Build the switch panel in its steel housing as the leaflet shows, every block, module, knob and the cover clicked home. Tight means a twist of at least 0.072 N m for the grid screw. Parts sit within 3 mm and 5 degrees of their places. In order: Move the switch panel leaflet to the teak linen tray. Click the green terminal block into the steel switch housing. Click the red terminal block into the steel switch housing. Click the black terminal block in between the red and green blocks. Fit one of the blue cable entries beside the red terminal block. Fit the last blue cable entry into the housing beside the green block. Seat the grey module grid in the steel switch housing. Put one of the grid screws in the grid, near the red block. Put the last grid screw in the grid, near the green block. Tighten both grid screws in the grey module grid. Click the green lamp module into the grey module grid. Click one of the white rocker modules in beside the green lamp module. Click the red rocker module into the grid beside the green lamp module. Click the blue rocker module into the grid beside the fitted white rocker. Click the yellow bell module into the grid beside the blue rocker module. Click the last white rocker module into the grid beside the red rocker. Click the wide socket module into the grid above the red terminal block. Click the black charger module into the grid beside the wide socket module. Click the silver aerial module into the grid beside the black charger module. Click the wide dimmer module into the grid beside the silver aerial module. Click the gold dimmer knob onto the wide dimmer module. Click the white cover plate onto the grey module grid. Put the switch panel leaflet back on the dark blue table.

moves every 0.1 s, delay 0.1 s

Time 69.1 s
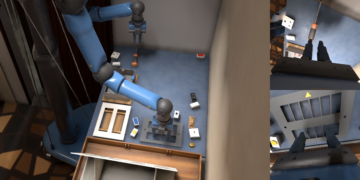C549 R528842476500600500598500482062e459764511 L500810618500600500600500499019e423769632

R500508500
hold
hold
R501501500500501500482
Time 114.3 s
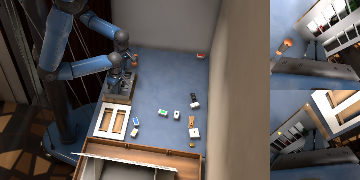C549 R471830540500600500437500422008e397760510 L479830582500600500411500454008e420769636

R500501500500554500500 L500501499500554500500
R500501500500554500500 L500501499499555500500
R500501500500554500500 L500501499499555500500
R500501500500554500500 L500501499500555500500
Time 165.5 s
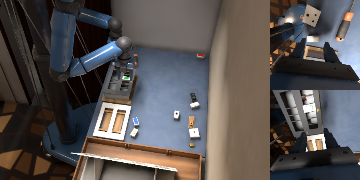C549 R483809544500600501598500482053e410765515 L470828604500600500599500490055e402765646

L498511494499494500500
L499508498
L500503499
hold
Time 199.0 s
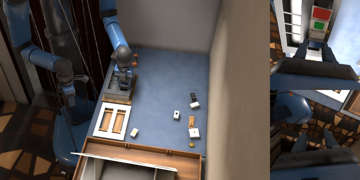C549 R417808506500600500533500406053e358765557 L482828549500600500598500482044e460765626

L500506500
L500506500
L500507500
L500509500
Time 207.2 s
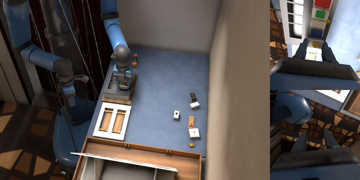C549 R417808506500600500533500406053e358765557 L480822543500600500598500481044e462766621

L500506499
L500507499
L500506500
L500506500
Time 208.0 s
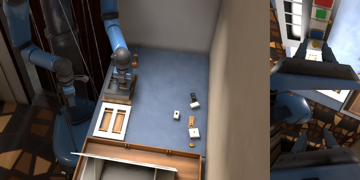C549 R417808506500600500533500406053e358765557 L480826543500600500598500481044e462766621

L500506500
L500506500
L500506500
L500506500
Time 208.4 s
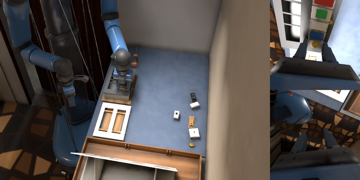C549 R417808506500600500533500406053e358765557 L481829543500600500598500482044e462766621

L500506500
L500506500
L500508500
L500510500
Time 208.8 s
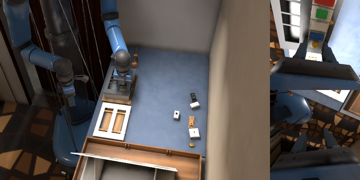C549 R417808506500600500533500406053e358765557 L481830543500600500598500482044e462766621

L500512500
L500501500
hold
hold
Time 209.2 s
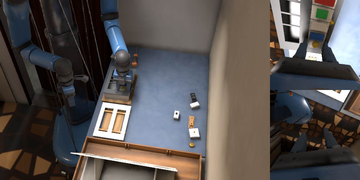C549 R417808506500600500533500406053e358765557 L480830543500600500598500482044e462767620

hold
hold
hold
L500502500500500500510
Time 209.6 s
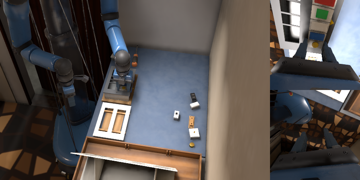C549 R417808506500600500533500406053e358765557 L480830543500600500598500482044e462767621

L500503500500500500509
hold
hold
hold
hold
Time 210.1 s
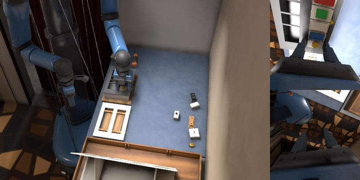C549 R417808506500600500533500406053e358765557 L481830543500600500598500482053e462766621

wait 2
L500489501
L500477501
L500475500
L500481500
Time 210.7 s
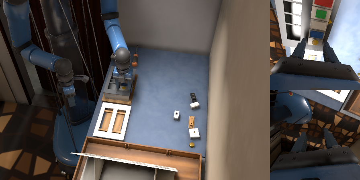C549 R417808506500600500533500406053e358765557 L481826543500600500598500482053e462766621

L500490500
hold
hold
hold
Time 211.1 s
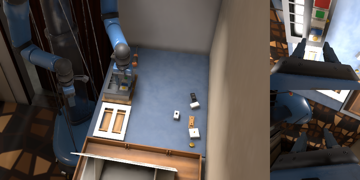C549 R417808506500600500533500406053e358765557 L481819543500600500598500482053e462766621

B500500502
B500499506
B500498512
B500497519
B500496526
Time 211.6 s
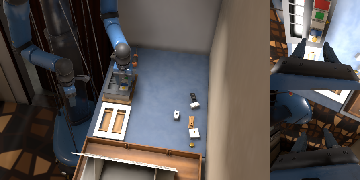C549 R418808506500600500535500406053e358765556 L481819544500600500599500483053e461766622

B500495532
B501495538
B501494544
B500493549
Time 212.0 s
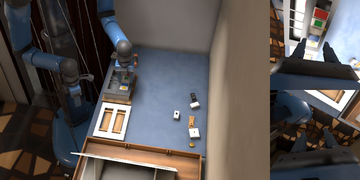C549 R425808505500600500544500410053e360765550 L483819550500600500600500493053e456766625

B500492554
B501491559
B501491564
B501490568
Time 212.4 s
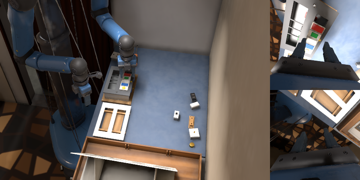C549 R435808507500600500558500419053e364765540 L486819560500600500600500510053e446766630

B501490572
B501489575
B501489577
B501488580
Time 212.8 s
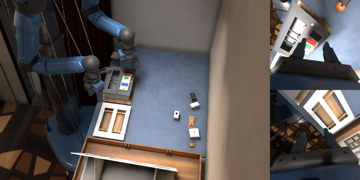C549 R449808511500600500574500433053e372765528 L486819574500600500595500531053e433766633

B501488581
B501488583
B502488583
B502488583
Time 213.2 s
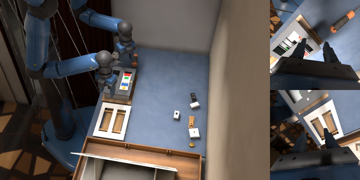C549 R463808519500600500589500454053e384765516 L483819590500600500584500554053e416766634

B501488582
B501489582
B501489580
B501489578
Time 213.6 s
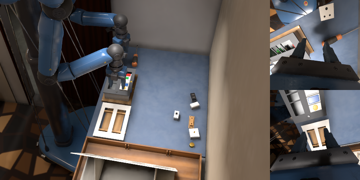C549 R475808531500600500598500478053e399765508 L477819604500600500568500573053e401766630

B501489576
B501489573
B501490569
B501491565
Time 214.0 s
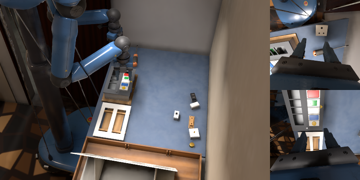C549 R481808543500600500600500499053e414765504 L468819615500600500551500586053e387766623

L500501500 B501491560
B501491556
B501493551
B500494545
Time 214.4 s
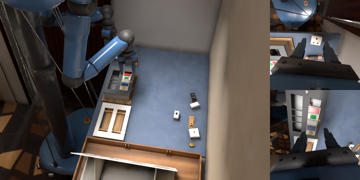C549 R486808554500600500598500518053e427765504 L459819623500600500533500594053e378766615

B500494540
B500495534
B500496527
B500497521
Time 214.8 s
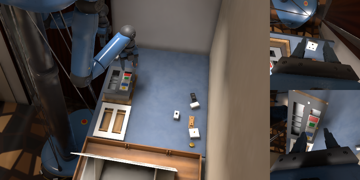C549 R487808564500600500595500532053e435765505 L451819627500600500519500598053e373766610

B500498515
B500499508
hold
hold
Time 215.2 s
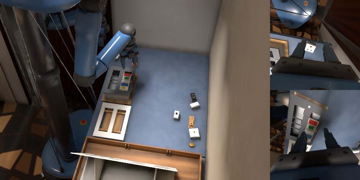C549 R488808567500600500593500537053e438765506 L448819629500600500515500599053e371766607

R517504493500500500503
R535508486
R546510481
R553511479
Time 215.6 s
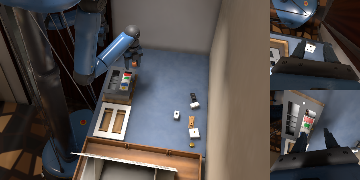C549 R495809564500600500593500537053e438766510 L448819629500600500515500599053e371766607

R556511478
R556511478
R556510477
R556510477
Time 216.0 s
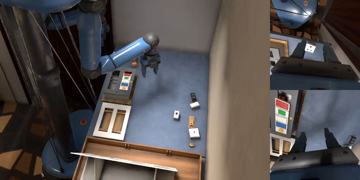C549 R518813554499600501593501537056e446768522 L448819629500600500515500599053e371766607

R555511477
R556511478
R556511478499499499500
R555512478
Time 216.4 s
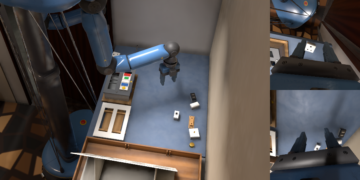C549 R542818544499600501593501537056e465768528 L448819629500600500515500599053e371766607

R555514478
R554515478
R548515481
R539516484
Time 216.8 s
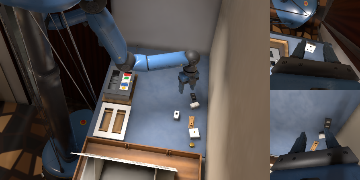C549 R566824534499600500593501537056e487763528 L448819629500600500515500599053e371766607

R524517490
R511516496
R504510500
hold
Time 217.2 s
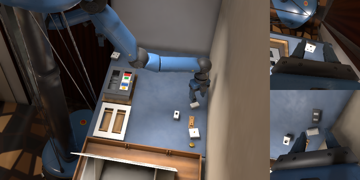C549 R578831529499600500593501537056e499757527 L448819628500600500515500599053e371766607

hold
hold
hold
hold
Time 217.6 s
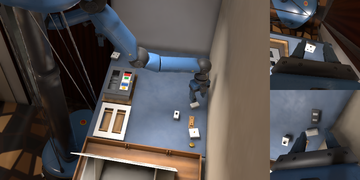C549 R578831529500600500593500537056e500757527 L448819629500600500515500599053e371766607

hold
R499498491
R497496483
R498500485
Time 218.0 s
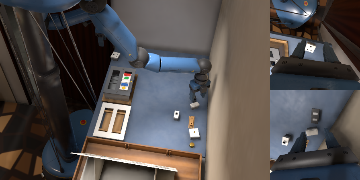C549 R578831528500600500593500537056e499757526 L448819629500600500515500599053e371766607

R499506492
R500505497
hold
hold
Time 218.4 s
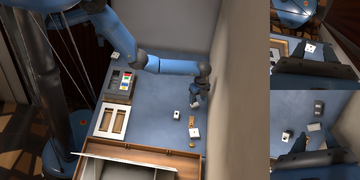C549 R577831523500600500593500537056e499757525 L448819628500600500515500599053e371766607

R497512504
R495523507
R496523505
R499517502
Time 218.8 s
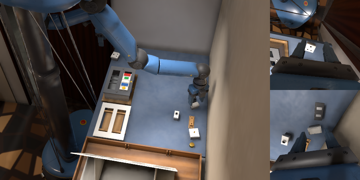C549 R576836525500600500593500538056e499757525 L448819629500600500515500599053e371766607

R500513500
R500508500
R500504500
hold
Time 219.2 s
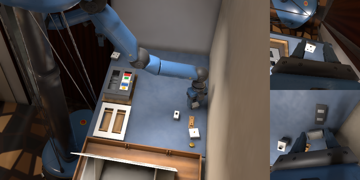C549 R575842525500600500593500537056e500757526 L448819629500600500515500599053e371766607

hold
R501501500500500500479
hold
hold
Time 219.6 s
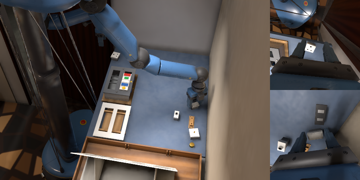C549 R575842525500600500593500537056e500756526 L448819629500600500515500599053e371766607

hold
hold
hold
hold
hold
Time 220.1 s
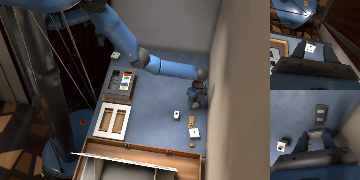C549 R575842525500600500593500537044e500756526 L448819629500600500515500599053e371766607

R500488500
R498475501
R490473504500502500500
R480477508500504500500
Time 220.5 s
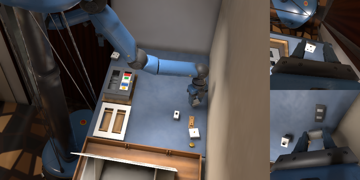C549 R575834526500600500593500537044e498758526 L448819629500600500515500599053e371766607

R466480516500506500500
R455483522500508501500
R449487526500509501500
R449489528500509501500
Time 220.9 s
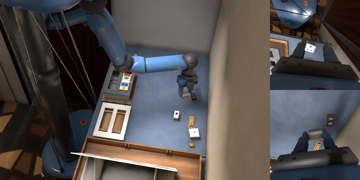C549 R559825533501600499596499527044e482765527 L448819629500600500515500599053e371766607

R449491529500509501500
R449492529501509501500
R449493529501509500500
R449494529500510500500
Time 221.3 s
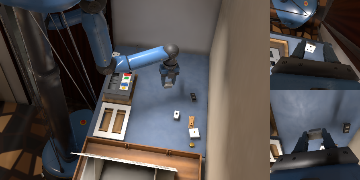C549 R540821545500600499599500516044e462769527 L448819629500600500515500599053e371766607

R449494529500510501500
R449495529501509501500
R448496529501509501500
R448497528501509501500
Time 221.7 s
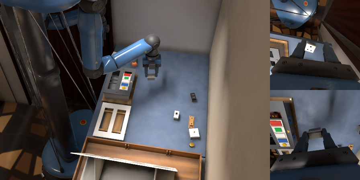C549 R515817559501600499600499500044e447768522 L448819629500600500515500599053e371766607

R449499528501509501500
R452501527501509501500
R459504523501508501500
R468508518501506501500
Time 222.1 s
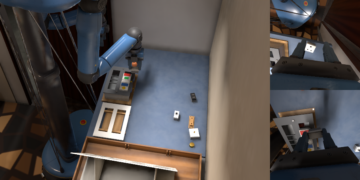C549 R494816572501600500599499486044e442767512 L448819628500600500515500599053e371766607

R481513510500503501500
R492516504
R498511501
R500504500500501500500
